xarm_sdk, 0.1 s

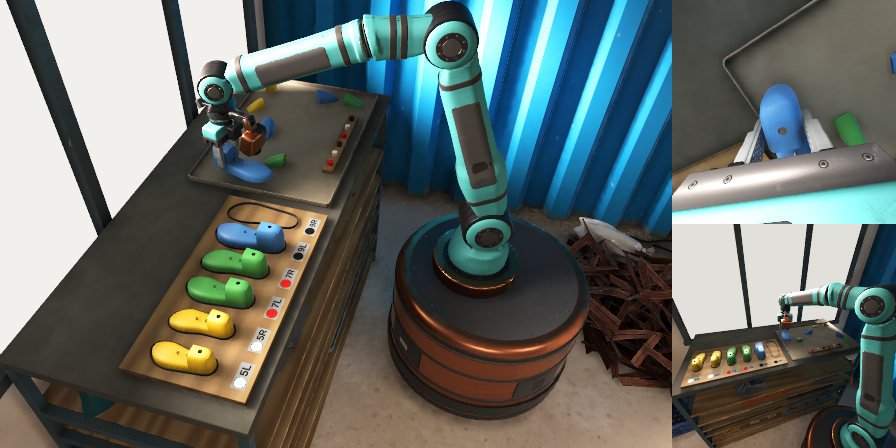R 744 231 70, 0 -1 -100, -18 -98 0, 48. Camera 61 1299 1025, 24 -68 -70, -94 -34 1
arm.set_servo_cartesian([743.9, 231.3, 69.7, 179.7, -0.1, -10.6])
arm.set_gripper_position(368)

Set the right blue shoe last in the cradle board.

arm.set_servo_cartesian([713.1, 250.3, 86.6, 179.8, 0.1, -33.8])
arm.set_gripper_position(262)
